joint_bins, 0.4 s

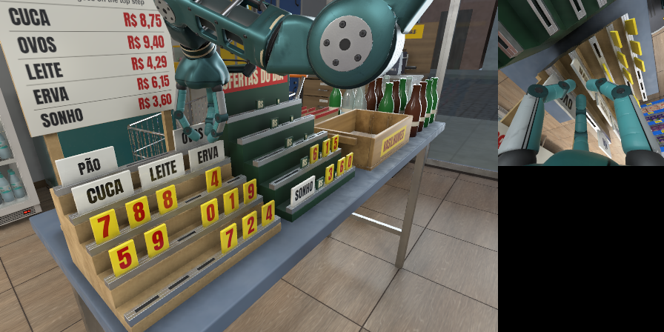R joints -8 24 90 -38 -93 -117, 547 -8 194, 7 0 -100, -45 89 -3, 21, tips 0 -19 153, 16 9 153, -16 9 153. Torso joints 835. Camera 113 376 354, 60 -71 -38, -77 -63 -3

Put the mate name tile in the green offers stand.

127 128 125 128 129 131 35 128 128 128 128 128 128 128 128 128 128
